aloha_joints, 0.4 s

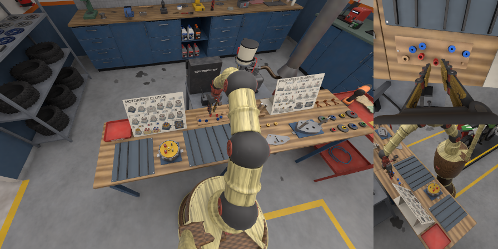R joints 14 39 28 66 0 46 -22, 710 -169 66, 0 0 -100, -13 99 0, 28. Torso joints 321. Base. Camera 51 175 926, 54 -11 -83, -20 -98 0
[0.247, 0.683, 0.485, 1.157, 0.007, 0.809, -0.381, 0.21, 0.321, 0.000, 0.000, 0.000]

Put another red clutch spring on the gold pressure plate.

[0.246, 0.707, 0.492, 1.147, 0.007, 0.787, -0.381, 0.21, 0.321, 0.000, 0.000, 0.000]
